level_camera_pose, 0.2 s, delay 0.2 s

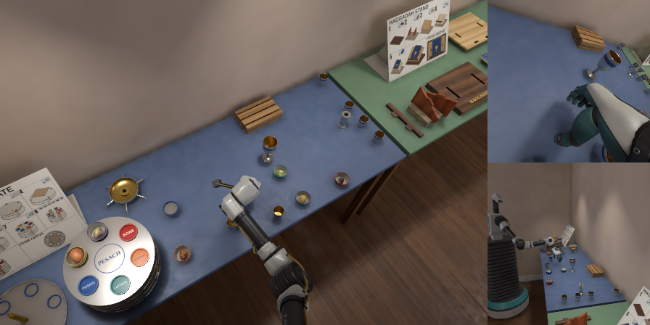R 18 1211 597, -9 99 -11, 22 13 97, 72, tips 15 3 125, 21 90 125, 4 90 125, -13 91 121, -27 92 108. Base. Camera 1268, 2 85 53, 100 -2 0
R504803399491599489522513597072t500500500i500500500m500500500r500500500l500500500 B500500500

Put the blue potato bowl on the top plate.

R527802402492599493548510587072
